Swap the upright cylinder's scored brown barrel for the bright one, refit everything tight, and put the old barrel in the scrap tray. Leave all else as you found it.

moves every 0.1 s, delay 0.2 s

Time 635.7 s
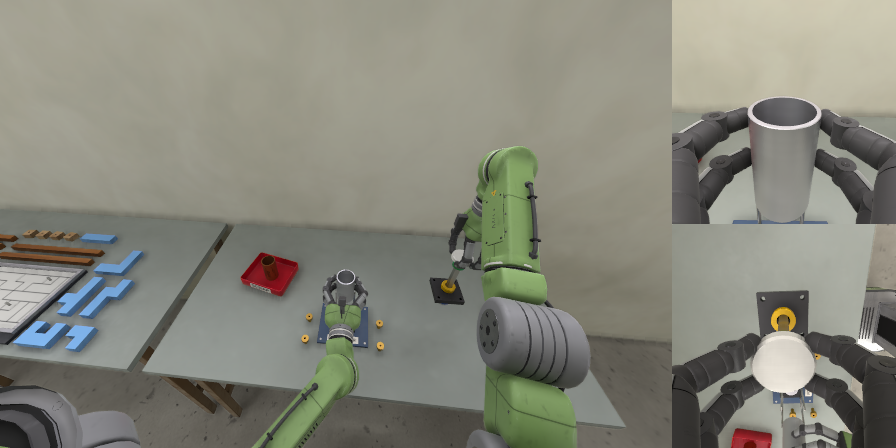C540 R581618356500600500489500401032t518476645i518524645m482523645r482476645e562582286 L505650359510509599599500490047t519531645i518469646m482468645r482531646e445640241

Ri502457474m503459477r503541478
Ri502457474m502459477r503541478
Ri502457474m502459477r503541478
Ri502457474m502459477r503541478
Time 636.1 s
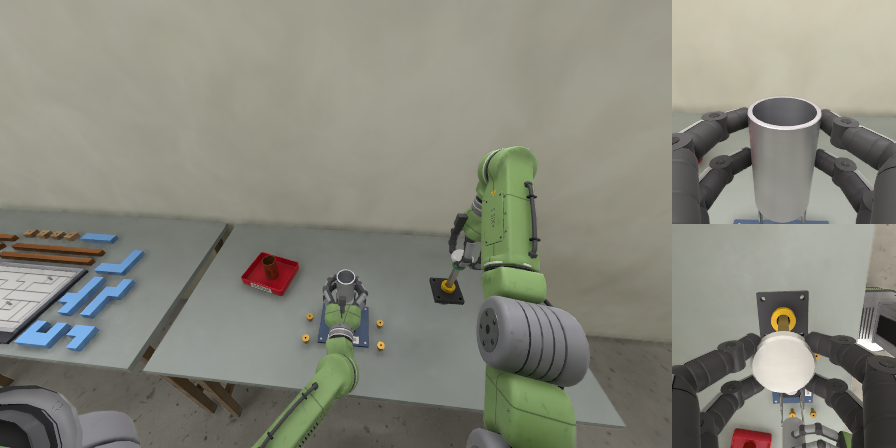C540 R581618356500600499489499401032t518476645i518524645m482523645r482476645e561582286 L505650359510509599599500490047t519531645i518469646m482468645r482531646e445640240

Ri502457474m502459477r503541478
Ri502457474m502459477r503541478 L499498498
Ri502457474m502459477r503541478
Ri502457474m502459477r503541478
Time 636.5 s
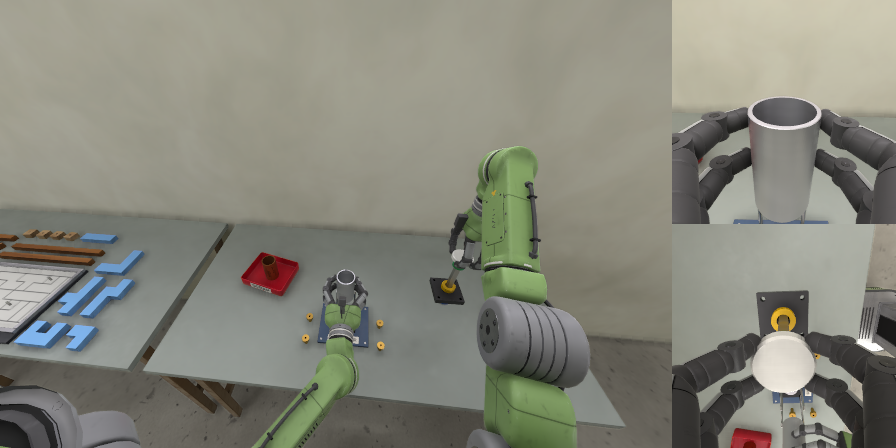C540 R581618356500600500489500401032t518476645i518524645m482523645r482476645e562582286 L505650359510509599599500490047t519531645i518469646m482468645r482531646e445640241

R497497498i502457474m502459477r502541478 L499501499
R492497498i502457474m502459477r502541478 L500507499
R484497499i502457474m502459477r502541478 L500514498500500500500
R475497500i502457474m502459477r502541478 L499522498
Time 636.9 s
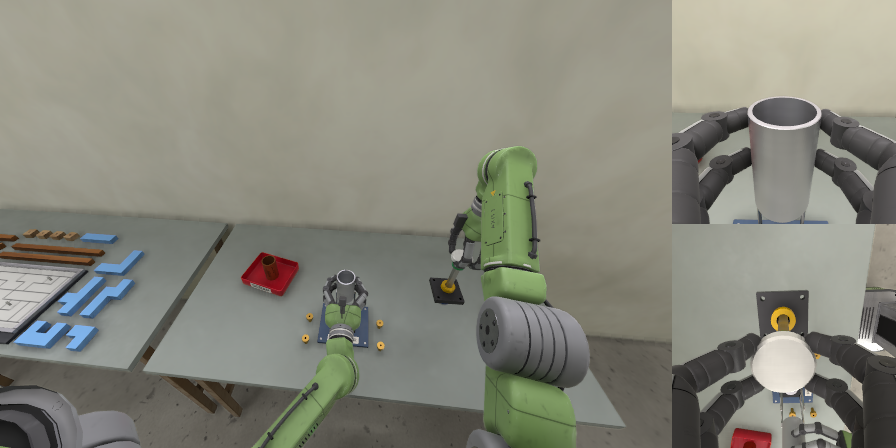C540 R579618356500600500489500401032t518476645i518524645m482523645r482476645e561582286 L505651359510509599599500490047t519531645i518469646m482468645r482531646e445640241

R467497500i502457474m502459477r502541478 L499531498
R460498500i502457474m502459477r502541478 L499538499
R456498501i502457474m502459477r502541478 L499541499
R455498501i502457474m502459477r502541478 L499538499499500500500
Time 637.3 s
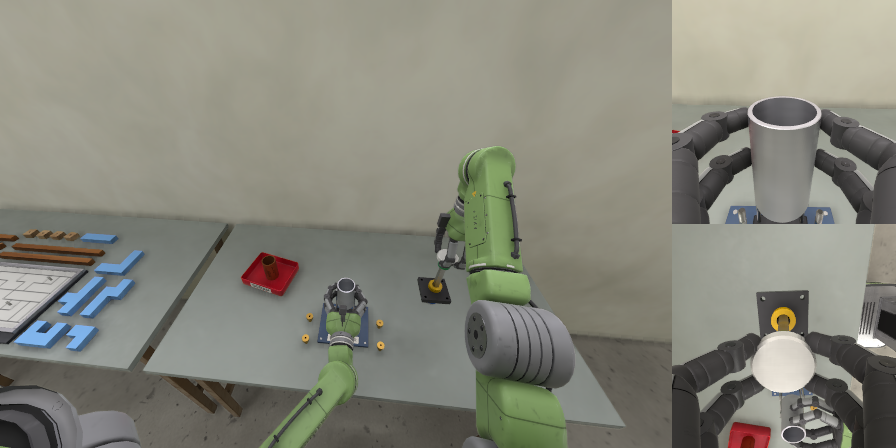C540 R564619357500600500489500401032t518476645i518524645m482523645r482476645e555583286 L505667359510509599599500490047t519531645i518469646m482468645r482531646e446643242

R456498501i502457474m502459477r502541478 L499532498
R461498500i502457474m502459477r502542478 L499524498
R468497499i502457474m502459477r502541478 L500517498
R476497499i502457474m502459477r502541478 L500510499t500467487i500545479r500454477
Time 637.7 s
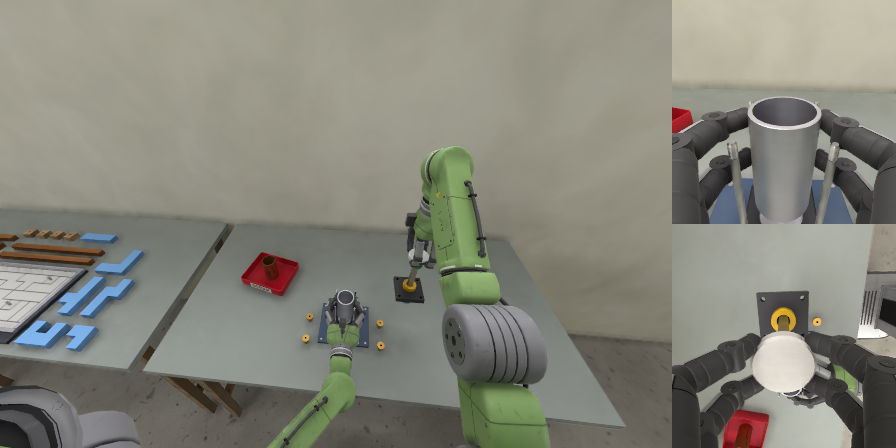C540 R549619358500600500489500401032t518476645i518524645m482523645r482476645e548584286 L505679359510510599599500490047t519531645i518469646m482468645r482531646e449646244

R484497499i502457474m502459477r502541478 L500505498
Ri502457474m502459477r502541478
Ri502457474m502459477r502542478
R500498498i502457474m502459477r502542478
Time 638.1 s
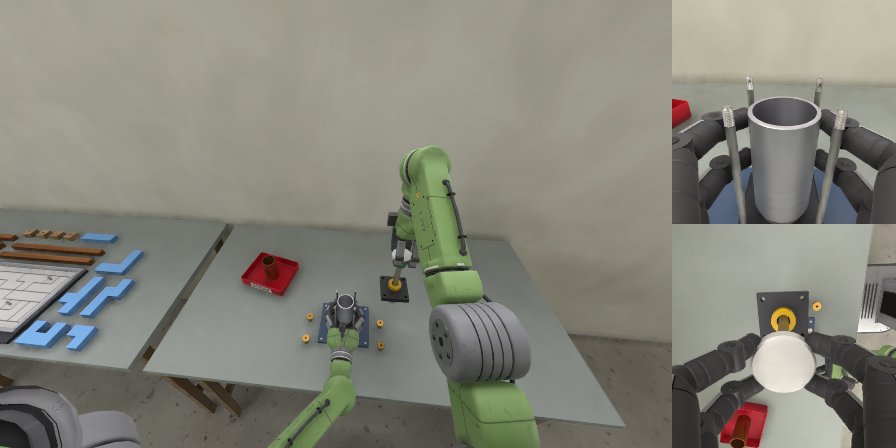C540 R541619359500600500489500401032t518476645i518524645m482523645r482476645e545584286 L506682359510510599599500490047t519531645i518469646m482468645r482531646e449647245

Ri502457474m502459477r502541478
Ri502457474m502459477r502541478 L499499499
Ri502457474m502459477r502541478 L499501499501500500500
Ri502457474m502459477r502541478 L499502498
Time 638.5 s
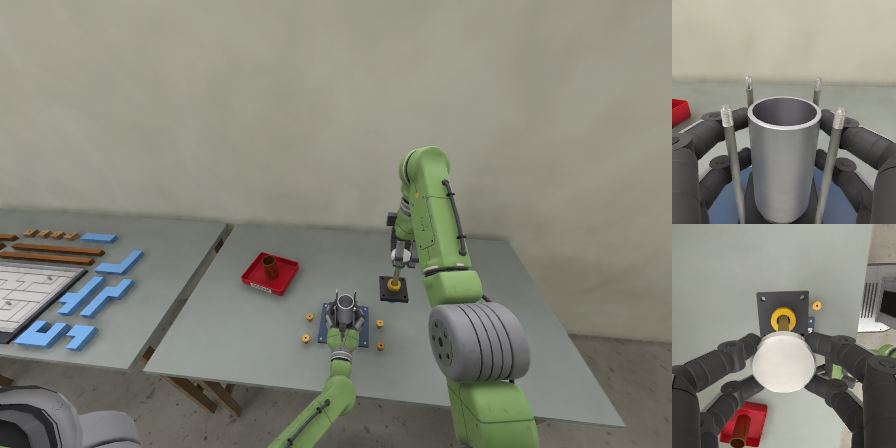C540 R541619359500600500489500401032t518476645i518524645m482523645r482476645e545584286 L505682359510510599599500490047t519531645i518469646m482468645r482531646e449647245

Ri502457474m502459477r502541478 L499502498
Ri502457474m502459477r502541478 L499502498
Ri502457475m502459477r502541478 L500503499
Ri502457475m502459477r502542478 L500505499
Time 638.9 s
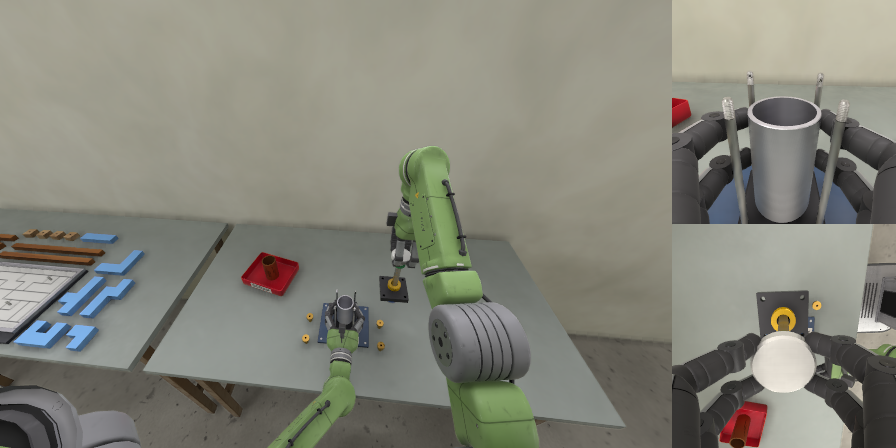C540 R541619359500600500489500401032t518476645i518524645m482523645r482476645e545584286 L505683359510509599599500490047t519531645i518469646m482468645r482531646e450647245

Ri502457474m502459477r502541478 L500508498
Ri502457474m502459477r502541478 L499509498
Ri502457475m502459477r502541478
Ri502457475m502459477r502542478 L499508498
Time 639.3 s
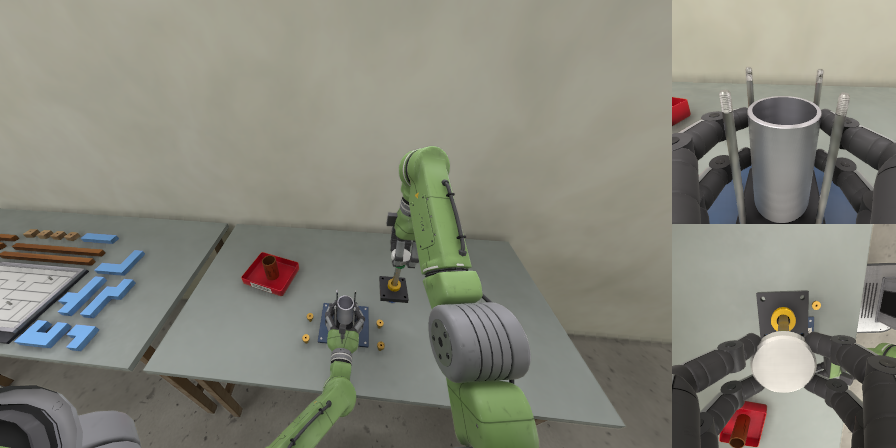C540 R541619359500600500489500401032t518476645i518524645m482523645r482476645e545584287 L506684359510508599599500490047t519531645i518468646m482468645r482531645e451648247

Ri502457475m502459477r502542478
Ri502457474m502459477r502541477
R498497499i502457474m502459477r502541477 L498508498
R492497499i502457475m502459477r502541478 L498510498
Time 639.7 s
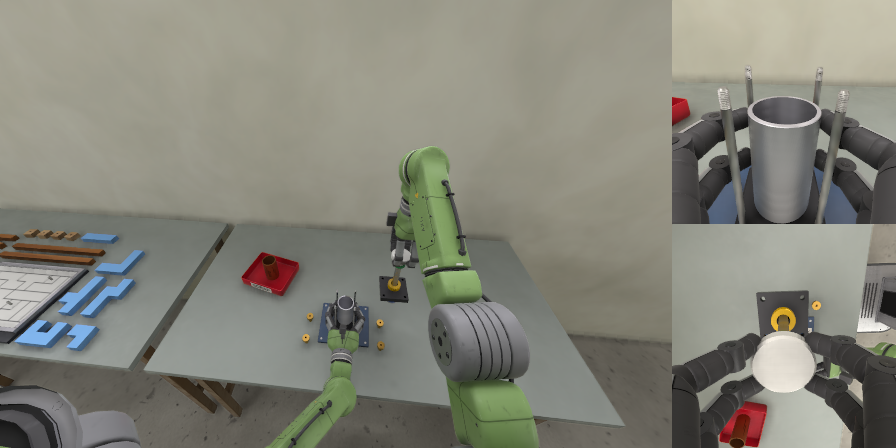C540 R541619359500600500489500401032t518476645i518524645m482523645r482477645e545584287 L506684360510508599599500490047t519531645i518468646m482468645r482531645e451648247

R483498500i502457475m502459477r502541478 L499513498499499500500
R473499501i502457475m502459477r502541478 L499515498499495500500i500546478r500455479
R466499502i502457474m502459476r502542477 L499517498
R462500503i502457474m502459476r502542477 L498517499498505500500
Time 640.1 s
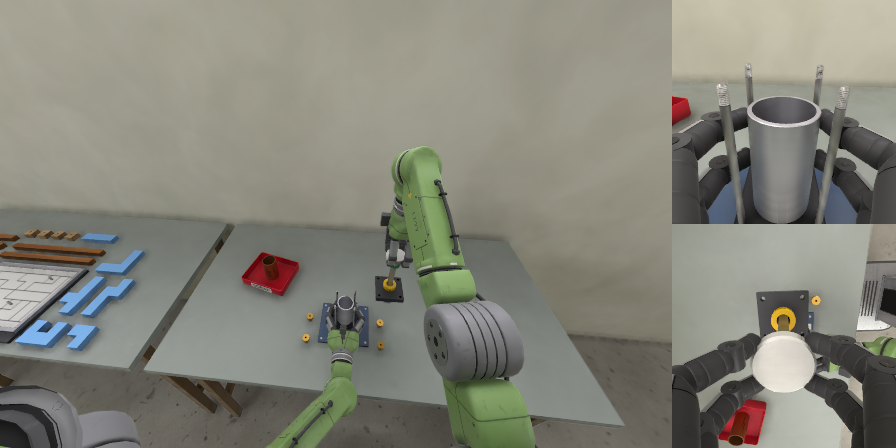C540 R533619360500600500489500401032t518476645i518524645m482523645r482477645e542584289 L506685361506507600600500494047t519531645i518468646m482468645r482530645e453648249

R461500503i502457474m502459477r502541477 L497518499498510500500
R461500503i502457474m502459477r502541477 L498518499498500501500
R463501504i502457475m502459477r502541478 L500518498497491501500
R468504504i502457475m502459477r502541478e484501504 L499517498497499501500
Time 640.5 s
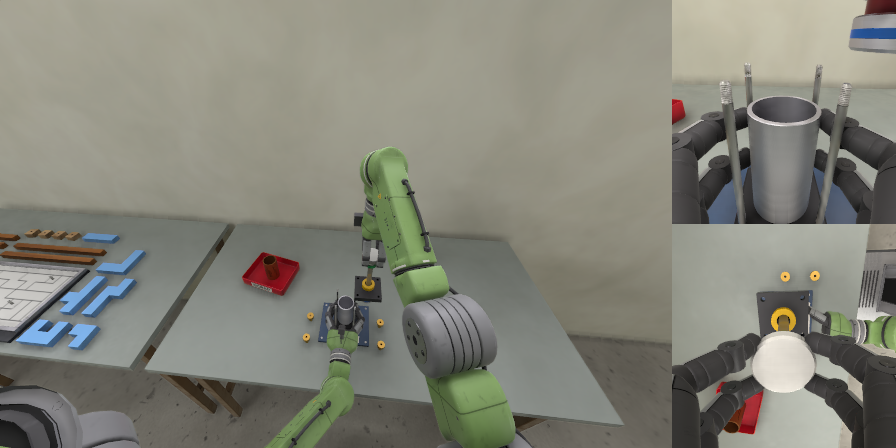C540 R516620361500600500489500401032t518476645i518524645m482523645r482477645e535585292 L507685361509506599600500491047t519531645i518468646m482468645r482530645e452648249

R475507504i502457474m502459477r502542477e488503502 L497516498497507501500
R486512502i502457474m502459477r502542477e493507500 L497512498
R496512502i502457474m502459477r502541477e498510499 L498508498497499500500
R501509502i502457474m502459477r502541478e501507498 L499504498498498500500
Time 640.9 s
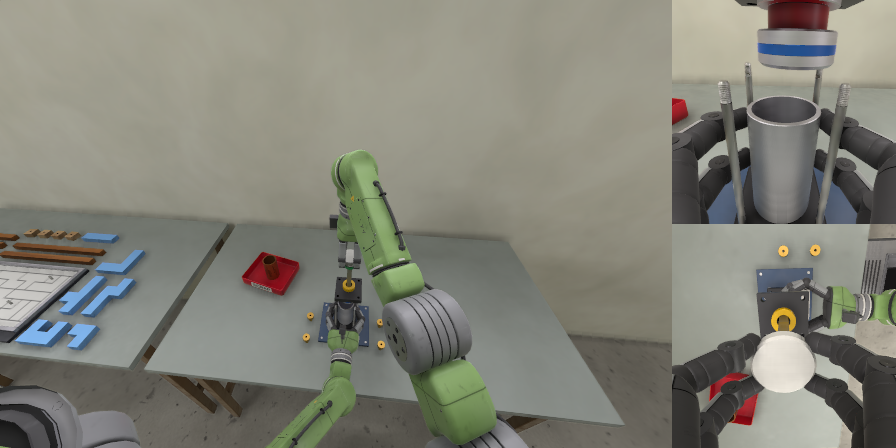C540 R506624361500600500489500401032t518476645i518524645m482523645r482477645e529587293 L506685360512507599599500488047t519531645i518468646m482468645r482531645e451648248

R502504501i502457475m502459477r502541478e501501497 L499501498e500498500
R501499499501500500500i502457475m502459477r502542478e501498498 L499501498e499503499
Ri502457475m502459477r502542478e500498498 Le500503499
R499497497i502457474m502459477r502542477
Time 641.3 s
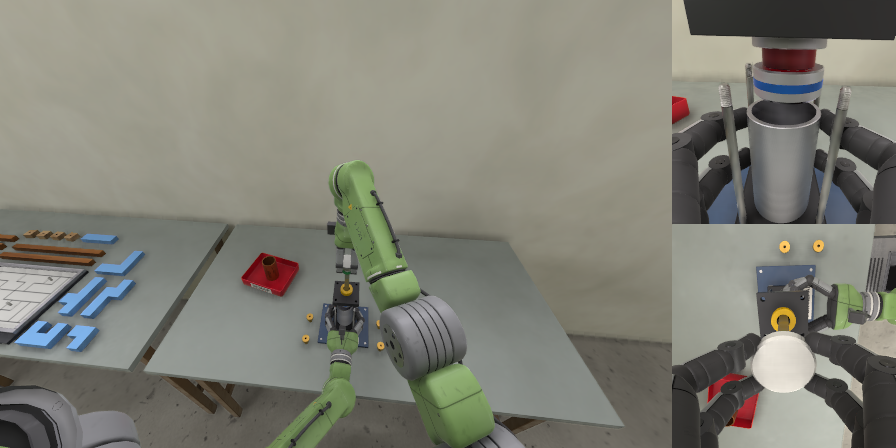C540 R506627360500600500489500401032t518476645i518524645m482523645r482477645e529589291 L505685359510508599599500489047t519531645i518468646m482468645r482530645e450648246

Ri502457474m502459477r502542477
Ri502457474m502459477r502542477
Ri502457474m502459477r502542477
R500498498i502457474m502459477r502542477
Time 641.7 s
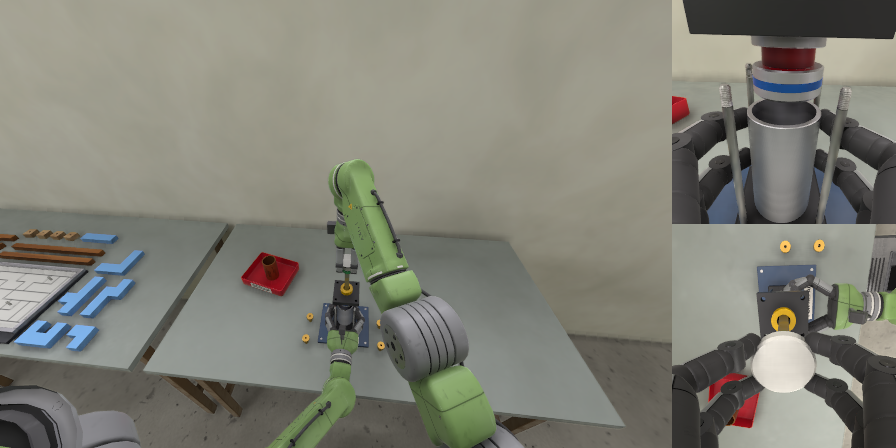C540 R506626360500600500489500401032t518476645i518524645m482523645r482477645e529589290 L506685359511508599599500489047t519531645i518468646m482468645r482531645e450648246

R499499498i502457474m502459477r502542477
Ri502457474m502459477r502542477
Ri502457474m502459477r502542477
Ri502457474m502459477r502542477
Ri502457474m502459477r502542477
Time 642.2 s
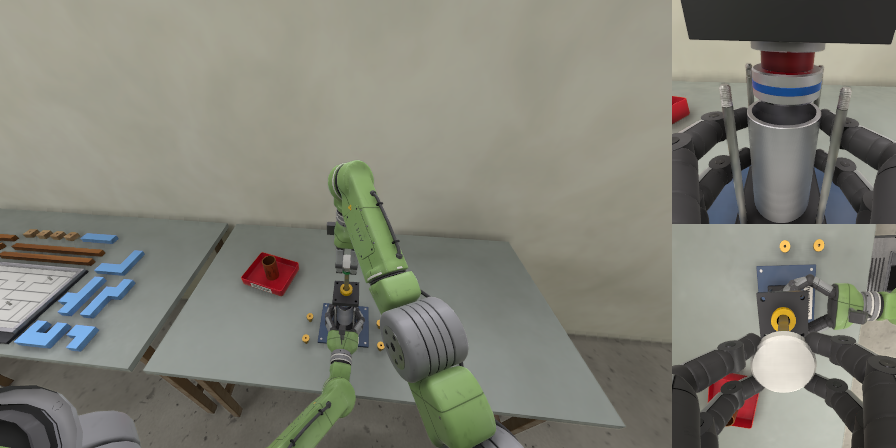C540 R506627360500600500489500401032t518476645i518524645m482523645r482477645e529589290 L506685359511508599599500489047t519531645i518468646m482468645r482531645e450648246

Ri502457474m502459477r502542477
R500498498i502457474m502459477r502542477
R499500497500501500500i502457474m502459477r502542477
R499501497i502457474m502459477r502542477
R499502498i502457474m502459477r502542477
R500502498i502457474m502459477r502542477
R500502498i502457474m502459477r502542477
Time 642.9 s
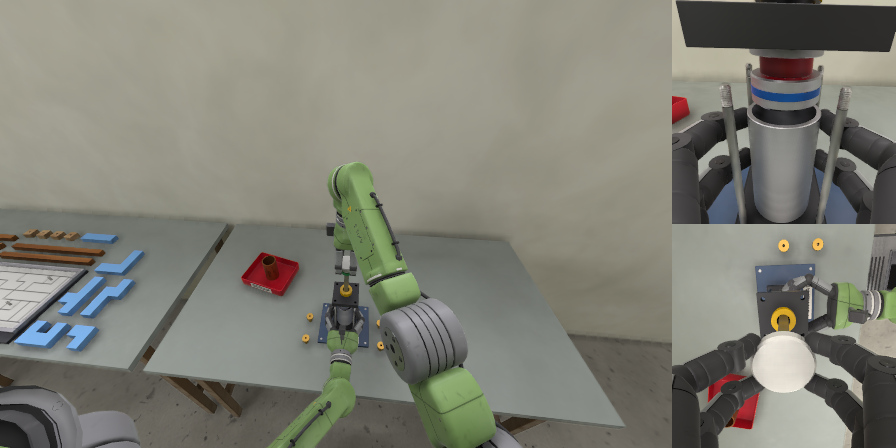C540 R505628360500600500488500401032t518476645i518524645m482523645r482477645e529590290 L506685359511508599599500489047t519531645i518468646m482468645r482531645e450648246

R500503499i502457474m502459477r502542477
R500504499i502457474m502459477r502542477
R500505498i502457474m502459477r502542477
R500505498i502457474m502459477r502542477
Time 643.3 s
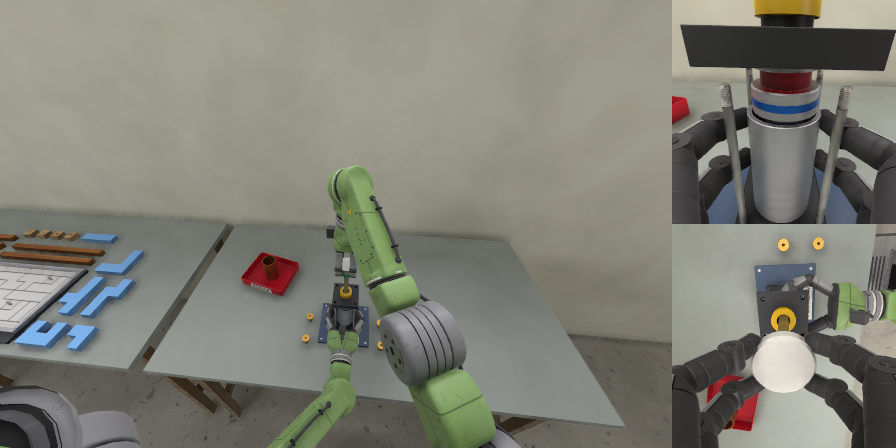C540 R505630360500600500488500401032t518476645i518524645m482523645r482477645e529592290 L506685359511508599599500489047t519531645i518468646m482468645r482531645e450648246

Ri502457474m502459477r502542477
R500502498i502457475m502459477r502542478
Ri502457475m502459477r502542478
R500501499i502457475m502459477r502542478
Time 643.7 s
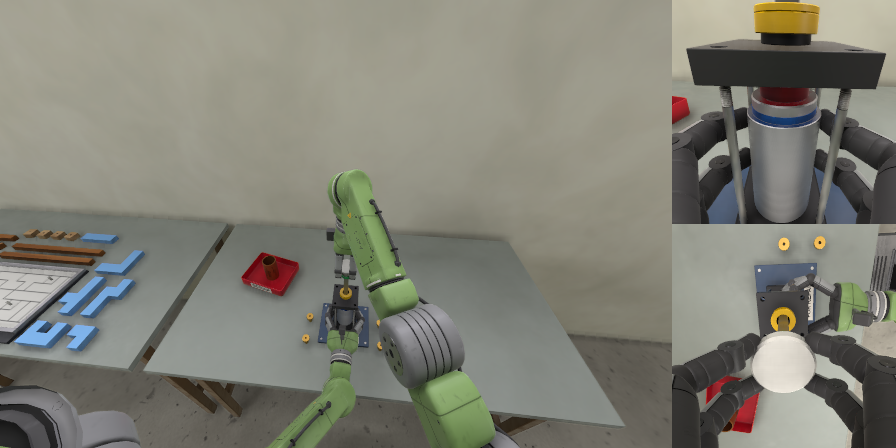C540 R505632360500600500488500401032t518476645i518524645m482523645r482477645e529593290 L506685359511508599599500489047t519531645i518468646m482468645r482531645e450648246

Ri502457475m502459477r502542478
Ri502457475m502459477r502542477 Lt500473491i500539485m500539485r500462485
R500505498i502457475m502459477r502542477 L499500499t500489498i500516497m500516497r500484497
R501509498i502457475m502459477r502542477 L499499499500500501500t500501500i500500501m500500501r500500501
R501513498i502457475m502459477r502542477e501507499 L499499499500500500500t500501500i500499500m500499500r500501500
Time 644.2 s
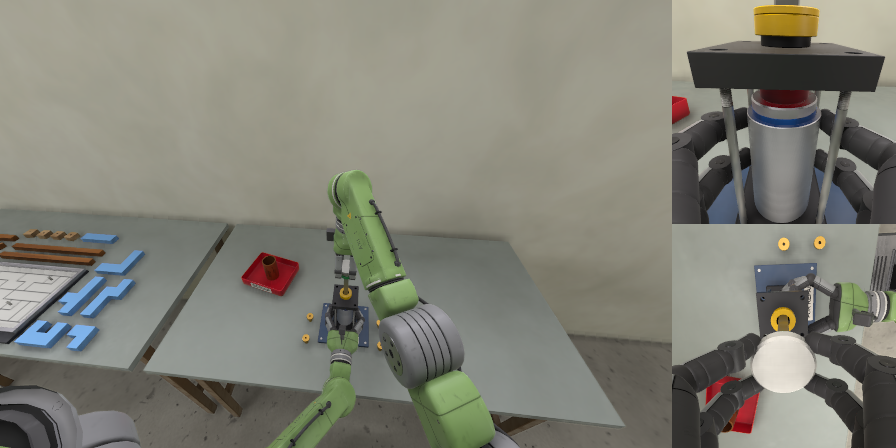C540 R505632360500600501488501401032t518476645i518524645m482523645r482477645e529594290 L506685359511509599599500489047t519531646i518468646m482468646r482531646e450648246

R500514498i502457475m502459477r502542478e501506499 Lt500501499i500499499m500498499r500500499
R500515498i502457475m502459477r502542478e501507498 Lt500501499i500498499m500498499r500500499
R501515498i502457475m502459477r502542477e501508497 Lt500504500i500495500m500495500r500504500
R501519497i502457475m502459477r502542477 L500499499t500511501i500489501m500490501r500512501
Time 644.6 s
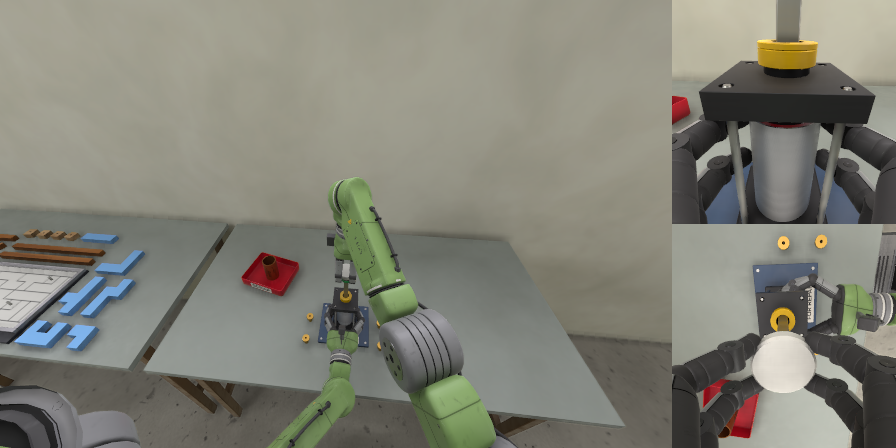C540 R506637360500600501488501401032t518476645i518524645m482523645r482477645e529596289 L505685359511509599599500489053t519535645i518466646m482465645r482534646e450648246

R500522498i502457475m502459477r502542477 Lt500518501i500485501m500485501r500518501
R500525498i502457475m502459477r502542477 Lt500518500i500488500r500513500
R501526498i502457475m502459477r502542477 Lt500510500
R501523498i502457475m502459477r502542477 Lt499500500
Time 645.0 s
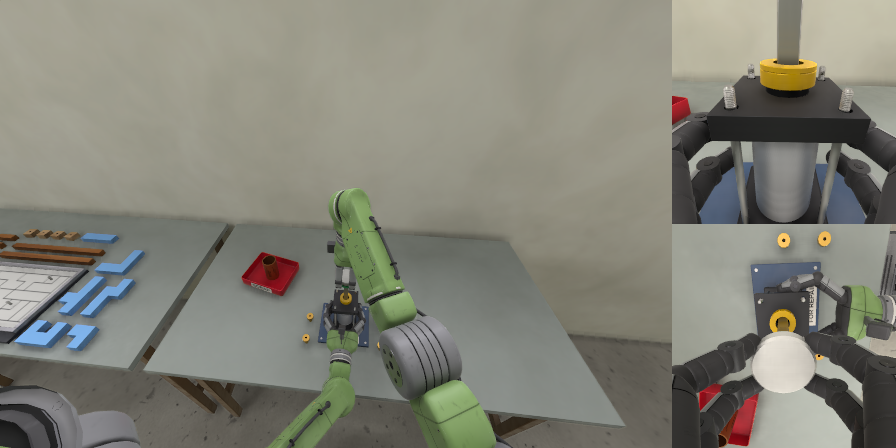C540 R506645360500600501488501401032t518476645i518524645m482523645r482477645e530601289 L505684359511509599599500489084t519552646i518452647m482452647r482550647e450648246

R501519498i502457475m502459477r502542477 Lt500496500
R500516497i502457475m502459477r502542477
R501513497i502457475m502459477r502542477
R500509497i502457475m502459477r502542477
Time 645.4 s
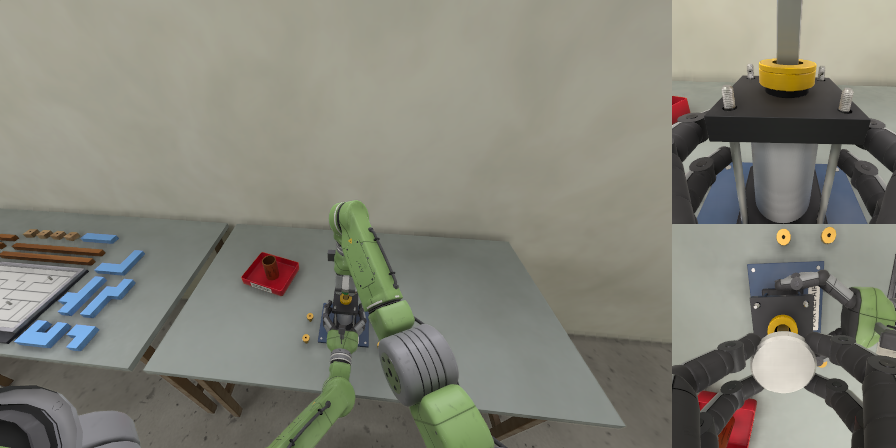C540 R506652360500600501488501401032t518476645i518524645m482523645r482477645e530606288 L505685359511509599599500489086t519552646i518449646m482450647r482551646e450648246

Ri502457475m502460477r502542477
R500504498i502457475m502460477r502542477
R500502499t500525490i502464482m502466484r502535484 L500500499
R500500499t500510497i501485495m501486496r501515496 L500499494
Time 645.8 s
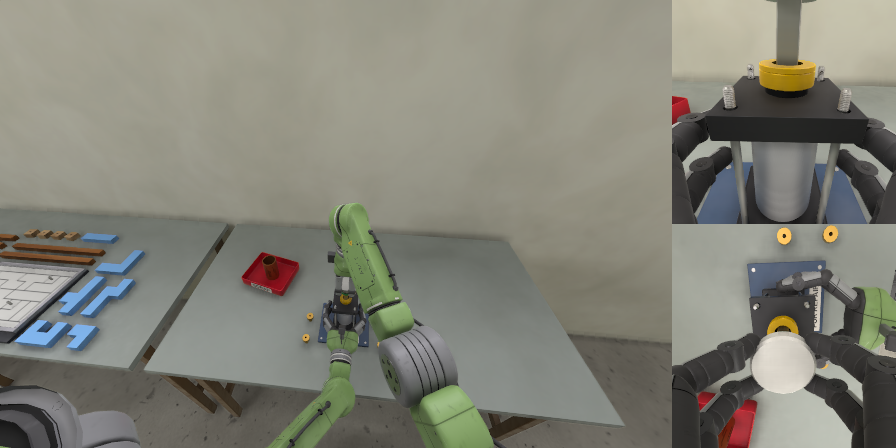C540 R506652360500600501488501401032t518475645i518523645m482523645r482476645e530606288 L505685359511509599599500489086t519551646i518449646m482450647r482551646e450648246

R500500498499501500500t500499500i500500501m500500501r500500501 L499498488
Rt499499500i500501500m500501500r500499500 L499497482
Rt499499500i500501500m500501500r500499500 L499496478
Rt500499500i500501500m500501500r500499500 L498497477
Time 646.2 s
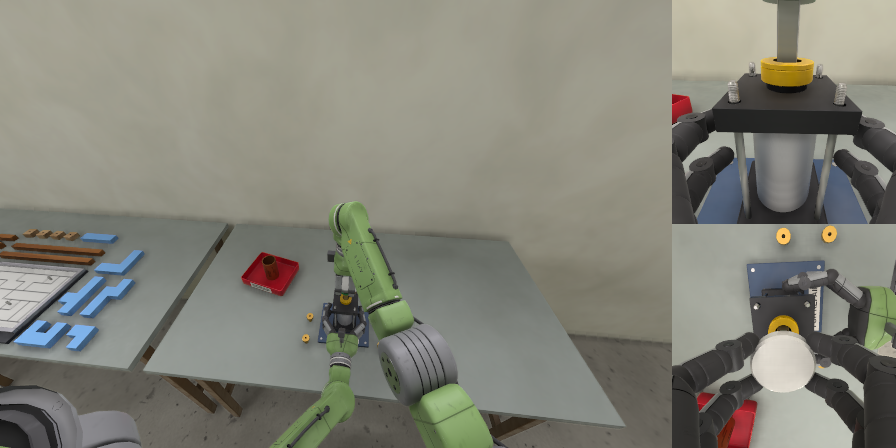C540 R506652360500600500488500401037t519473646i518526646m482525646r482474646e530605288 L505684353511509599599500489086t519551646i518449646m482450647r482551646e448648243

Rt500496500i500505500m500506500r500495500 L498497477
Rt500488500i500514500m500515500r500487500 L499497480
Rt499481500i500518500m500518500r500481500 L500498484
Rt500487501i500512501m500512501r500487501 L500498491
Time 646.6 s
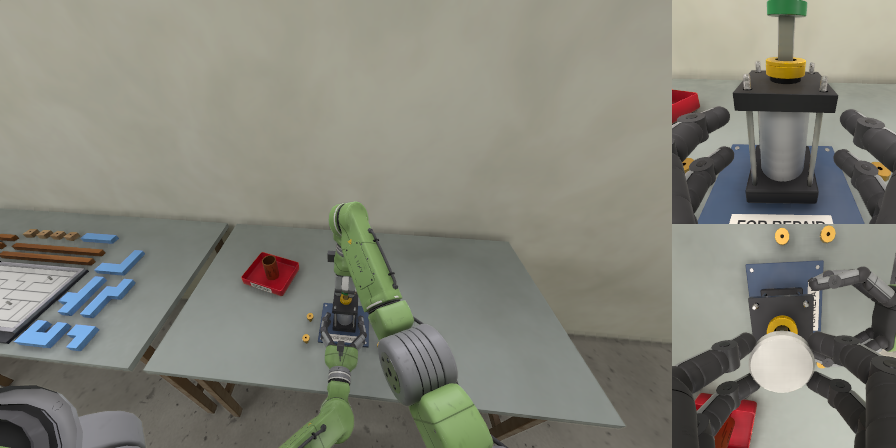C540 R506652360500600500488500401047t519467646i518531646m482531646r482468646e530606288 L504683345511509599599500489086t519551646i518449646m482450647r482551646e442647239

Rt500496501r500495501 L500499496
Rt500502500
Rt500502500r500501500
hold
hold
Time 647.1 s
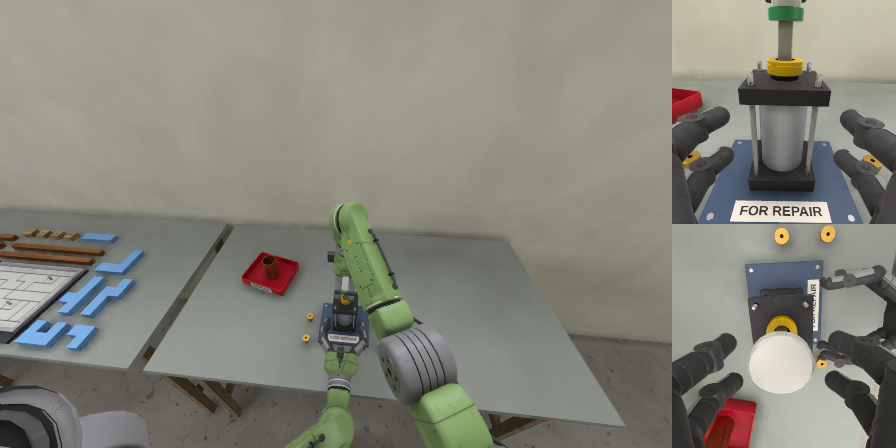C540 R506652360500600500487500401070t518457647i518543647m482543647r482457647e530606288 L504683343511509599599500489086t519551646i518449646m482450647r482551646e441646239

L501500499
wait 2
R506499498 L496499498495495496500t500498500i500503500m500502500r500497500
R513499497 L490499495489490491500t500492500i500508500m500508500r500491500
R522499497 L485499492483485486500t500488500i500512500m500512500r500487500
R529499496 L482499491480482484500i500512500m500512500r500487500
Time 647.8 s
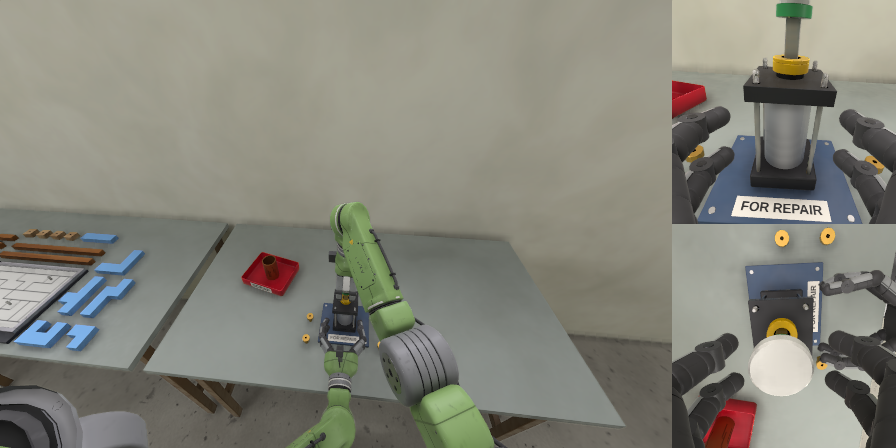C540 R509652359500600500487500401070t518457647i518543647m482543647r482457647e531606287 L501683342502519598600490500076t519546646i518454646m482454647r482546646e441646239

R536500495 L481499492478481483500t500494500i500512500m500512500r500488500
R540501494t500503500i500497500m500497500r500503500 L480499494478481482500t500494500i500512500m500512500r500488500
R540507491t500508500i500492500m500492500r500508500 L481499497478480482500t500490500i500505500m500505500r500495500
R536515487500500501500t500512500i500488500m500488500r500512500 L482500501478480483500t500490500i500505500m500505500r500495500
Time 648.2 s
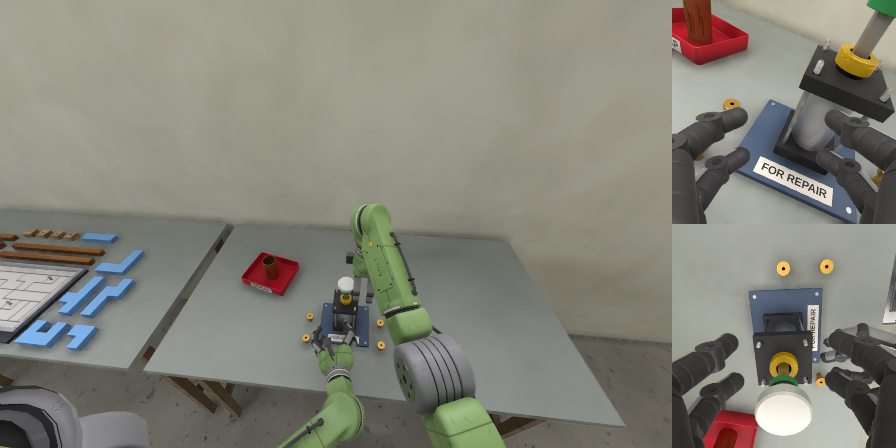C540 R522652358500600500487500401069t518457647i518543647m482542647r482458647e538607284 L493684339487547587592472529054t519537646i518467646m482467647r482533646e441642238

R527524483500499502500t500512500i500488500m500488500r500512500 L481500506478481483500t500497500i500507499m500507499r500494499
R519531480500499503500t500504499i500493499m500493499r500507499 L479500512479481483500t500488496i500524493m500524493r500476493
R513535478500500503500t500516496i500477494m500477494r500523494 L478500519479481483500t500497499i500504499m500505499r500496499
R511536478500500503500t500501500i500498500m500498500r500502500 L479502524478481483500t500501501i500494502m500494502r500506502
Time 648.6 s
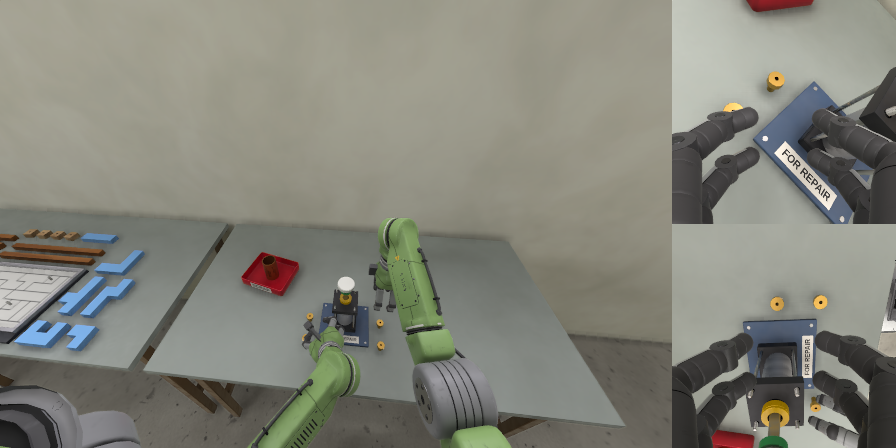C540 R534662351496600500488500401044t518470646i518530646m482530646r482470647e544615276 L484685341481576562570466562032t519527645i518479645m482479645r482522645e447640242

R510536478500499503500t500512497i500485496m500485496r500516495 L480502528478481483500
R510536479501499503500t500495502i500508503m500508503r500492503 L480502529478480483500
R509536480501500503500i500507502r500492502 L479502529479480482500
R508534481500500503500 L479503528479481483500
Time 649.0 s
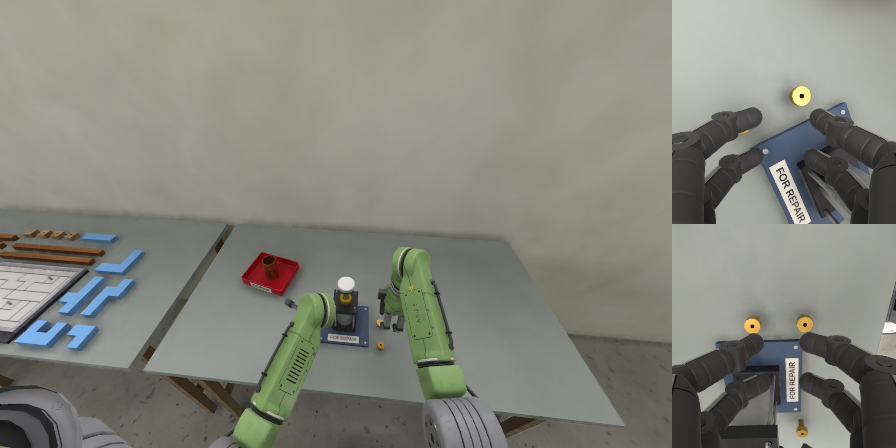C540 R539678342491600501489500401022t518479645i518518644m482518644r482483644e546625265 L476687352491595529540477589038t519528646i518474647m482474647r482527646e455636262

R506531486 L482508524481483485500
R504527491500500501500m500502500e502507492 L485513519484486487500
R501520495i500501500 L490516511491492492500
R500514497 L495516505
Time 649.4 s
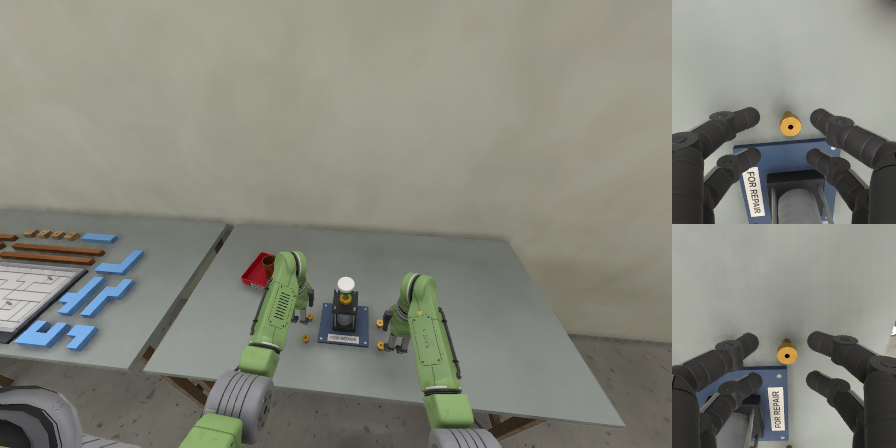C540 R542691336488599501489500401038t518473647i518527647m482527647r482473647e548631258 L469691362510600501513498599039t519528646i518473647m482473647r482527647e454630284

R500507498 L499511500
hold
hold
hold
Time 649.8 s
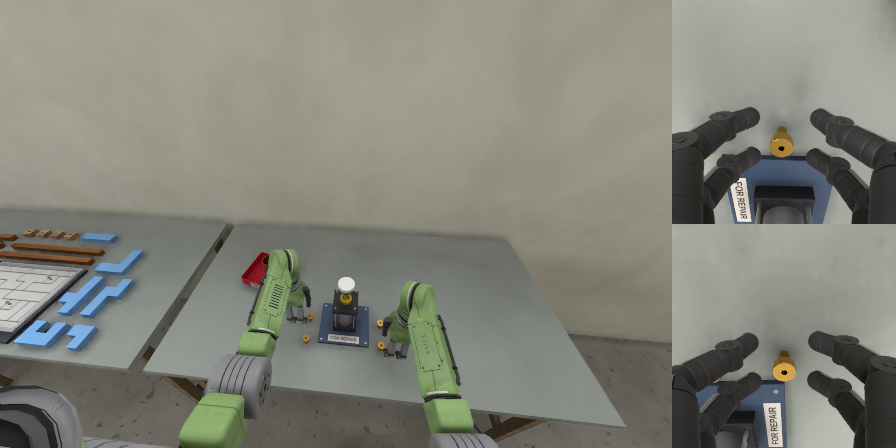C540 R542695336488599501489500401038t518473647i518527647m482527647r482473647e548632258 L468695363512599499511500599039t519528646i518473647m482473647r482527647e453630287

R500500499
hold
hold
L499499499
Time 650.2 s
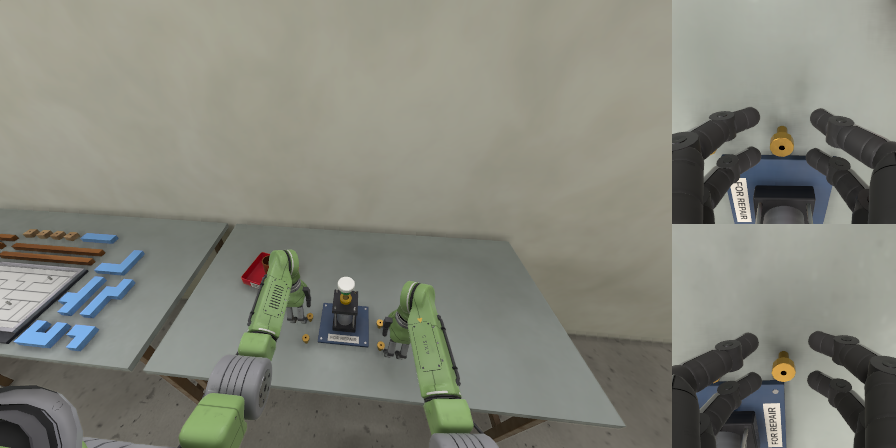C540 R542696335488599501489500401038t518473647i518527647m482528647r482473647e548632257 L468696364512599499511500599039t519528646i518473647m482473647r482527647e453630287

hold
R500499499
hold
hold
R496506499t500502499i500497499m500496499r500503499 L504506498t500499500i500503499m500503499r500497499
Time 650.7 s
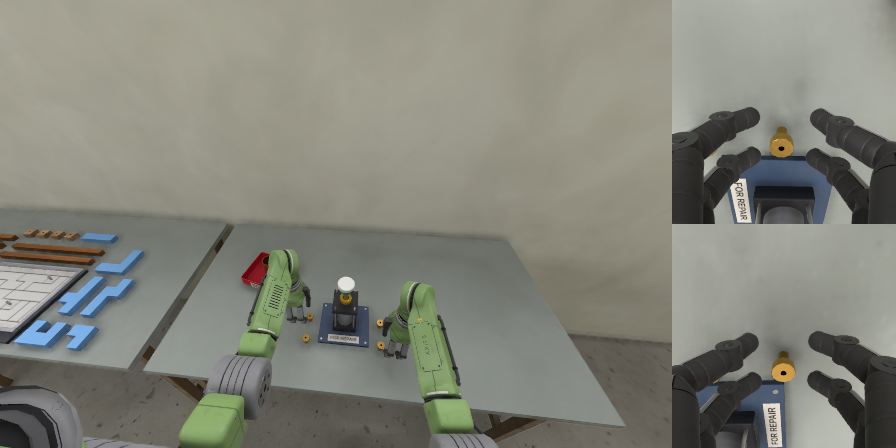C540 R542695336488599501489500401038t518473647i518527647m482528647r482473647e548632258 L468695364512599499511500599039t519528646i518473647m482473647r482527647e453630287

R492512500t500506499i500492498m500491498r500509498 L508512497500499500500t500495499i500508498m500508498r500492498
R493514500t500502500i500498500m500498500r500502500 L507514497t500499500i500502500m500502500r500498500
R497513499t500504499i500494499m500494499r500506499 L503513499t500496499i500506499m500506499r500495499
R499508499t500503501i500498501m500498501r500502501 L501508499t500497501i500502501m500502501r500498501
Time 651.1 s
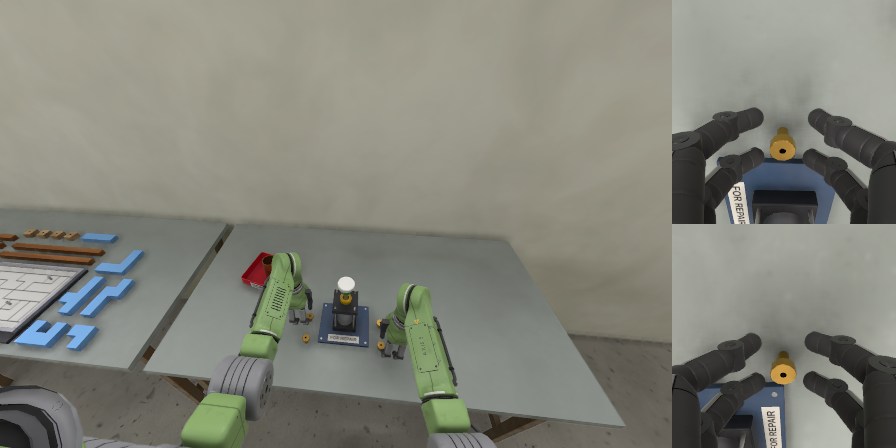C540 R539700336488599501489500401030t518477646i518522645m482522646r482478645e547633258 L470700363512599499510500600031t519525646i518478646m482478646r482522645e454631287

Rt500508501i500493501m500497501r500503501 L500502499501501500500t500492501i500503501m500503501r500493501
Rt500503501i500498501m500497501r500497501 Lt500491501i500503501m500503501r500497501
Rt500505500i500496500m500495500 Lt500495500i500504500m500505500r500496500
Rt500502500i500499500m500498500r500502500 Lt500497500i500505500m500501500r500501500
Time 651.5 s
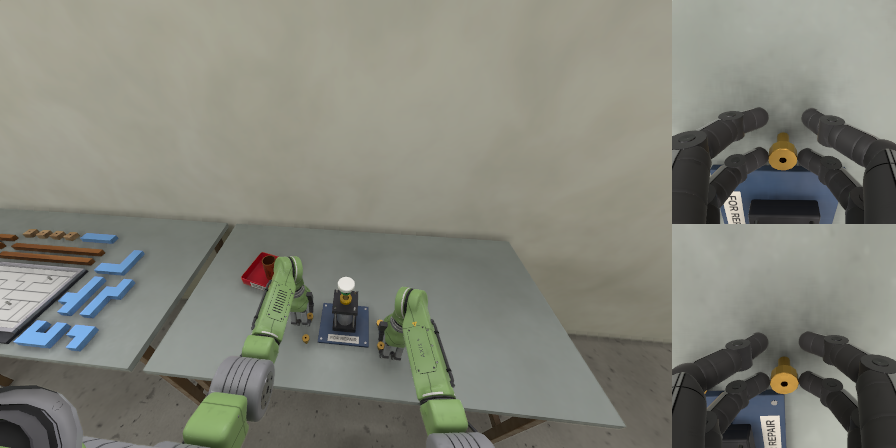C540 R539702336488599501489500401019t518483647i518518646m482519647r482479647e547634258 L470702363512599499511500599021t519517647i518481647m482480647r482519647e454632287

R501500499t500505498i500494498m500494498r500509498 Lt500497498i500504498m500505498r500494498
Rt500506497i500491496m500491496r500513496 Lt500494497i500508497m500510496r500489496
Ri500492497 Lm500510496
R500496499r500510497 L500496499
